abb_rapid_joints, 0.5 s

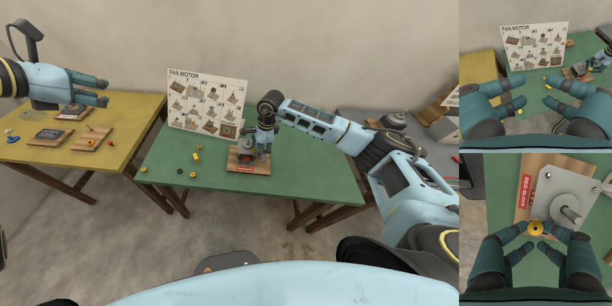R joints 65 44 -71 94 -107 93 -131, 502 -206 939, 0 0 -100, 100 -4 0, 20, tips 19 -18 131, 19 18 131, -19 10 128, -19 -10 128. L joints 44 48 -5 120 -106 88 -85, 524 225 1237, 67 -47 -57, -58 -82 0, 24, tips 19 20 109, 19 -20 109, -19 -20 109, -19 20 109. Torso joints 749. Base. Camera 128 -12 1441, 60 -11 -79, -17 -99 0
T_ROB_R: MoveAbsJ [65.4,44.1,-70.9,93.8,-107.4,92.6,-131.5], vmax, fine, tool0;
T_ROB_R: g_MoveTo 19.7;
T_ROB_R: Set_thumb [18.7,-17.8,130.6];
T_ROB_R: Set_index [18.6,18.1,130.8];
T_ROB_R: Set_middle [-18.6,10.0,128.4];
T_ROB_R: Set_ring [-18.6,-9.8,128.2];
T_ROB_L: MoveAbsJ [44.0,48.4,-5.0,119.7,-106.5,87.9,-84.6], vmax, fine, tool0;
T_ROB_L: g_MoveTo 23.9;
T_ROB_L: Set_thumb [18.6,20.2,109.0];
T_ROB_L: Set_index [18.6,-19.9,109.2];
T_ROB_L: Set_middle [-18.6,-20.4,108.9];
T_ROB_L: Set_ring [-18.6,20.5,108.8];
Set_torso [748.6];
Set_base [0.0,0.0,0.0];

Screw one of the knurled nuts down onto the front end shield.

T_ROB_R: MoveAbsJ [59.2,43.2,-64.2,98.4,-111.3,96.6,-58.8], vmax, fine, tool0;
T_ROB_R: g_MoveTo 4.8;
T_ROB_R: Set_thumb [18.6,-11.5,129.4];
T_ROB_R: Set_index [18.6,6.8,127.8];
T_ROB_R: Set_middle [-18.6,7.2,128.0];
T_ROB_R: Set_ring [-18.6,-6.8,128.0];
T_ROB_L: MoveAbsJ [43.7,48.4,-4.8,119.9,-106.4,87.8,-84.7], vmax, fine, tool0;
T_ROB_L: Set_thumb [18.6,20.4,108.9];
T_ROB_L: Set_index [18.6,-20.0,109.1];
T_ROB_L: Set_middle [-18.6,-20.1,108.7];
T_ROB_L: Set_ring [-18.6,20.5,108.7];
Set_torso [749.7];
Set_base [0.2,-0.2,0.0];
